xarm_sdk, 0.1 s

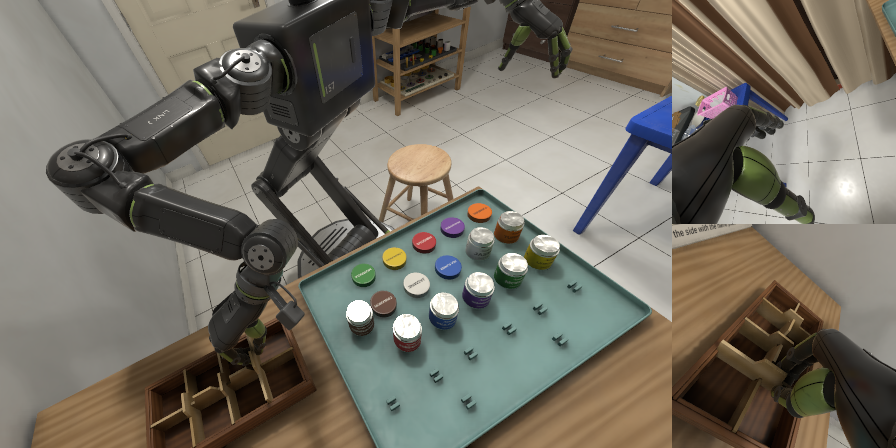R 299 -559 53, 2 -4 -100, -36 -93 3, 0, tips 15 39 124, 23 53 125, 6 53 125, -10 42 57, -22 41 52. L 437 280 209, 0 0 -100, -100 0 0, 96, tips 15 12 123, 21 -106 124, 4 -106 125, -13 -107 122, -28 -104 102. Base. Camera 607 -566 570, -52 45 -73, 77 62 -17
right.set_servo_cartesian([298.7, -559.1, 52.6, 178.1, -2.2, -21.0])
right.set_gripper_position(0)
right.move_thumb(15.4, 38.9, 124.0)
right.move_index(23.3, 53.3, 124.8)
right.move_middle(6.5, 52.7, 125.2)
right.move_ring(-10.2, 42.4, 57.3)
right.move_little(-22.1, 41.4, 52.3)
left.set_servo_cartesian([436.6, 279.6, 209.1, 179.9, 0.0, -90.0])
left.set_gripper_position(850)
left.move_thumb(15.1, 12.0, 123.1)
left.move_index(21.1, -105.7, 124.2)
left.move_middle(4.0, -106.2, 125.3)
left.move_ring(-12.5, -106.9, 121.5)
left.move_little(-28.1, -104.4, 102.2)
base.move(0.0, 0.0, 0.0)

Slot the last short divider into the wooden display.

right.set_servo_cartesian([298.6, -558.5, 39.8, 178.4, -2.5, -21.0])
right.set_gripper_position(4)
right.move_thumb(16.4, 53.0, 118.6)
right.move_index(21.4, 44.9, 122.0)
right.move_middle(6.1, 44.8, 122.6)
right.move_ring(-10.2, 42.7, 56.5)
right.move_little(-21.9, 41.4, 50.9)
left.set_servo_cartesian([436.9, 279.6, 208.9, 179.9, 0.0, -90.0])
base.move(-0.1, -0.2, 0.0)
